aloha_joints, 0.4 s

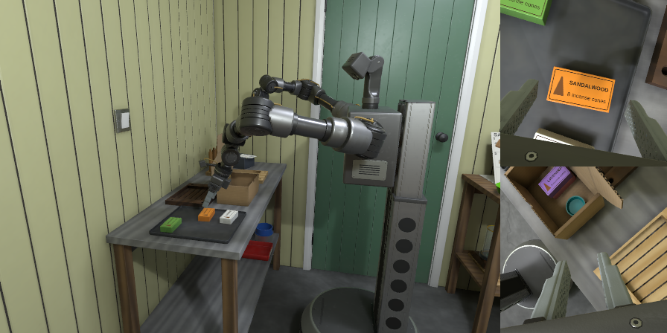R joints 119 36 -106 83 -69 37 -96, 597 -218 277, 7 44 -90, 90 -42 -14, 30. L joints 107 31 -121 98 -59 -13 -17, 637 270 80, 42 6 -90, 14 -99 0, 93. Torso joints 660. Base. Camera 148 1344 522, 28 -93 -25, -96 -29 0
[1.870, 0.541, -2.117, 1.711, -1.027, -0.221, -0.290, 0.85, 2.086, 0.621, -1.856, 1.457, -1.201, 0.646, -1.678, 0.28, 0.660, 0.000, 0.000, 0.000]

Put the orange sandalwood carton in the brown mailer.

[1.808, 0.518, -2.160, 1.654, -0.949, -0.251, -0.320, 0.87, 2.087, 0.622, -1.855, 1.458, -1.202, 0.647, -1.678, 0.28, 0.660, 0.000, 0.000, 0.000]
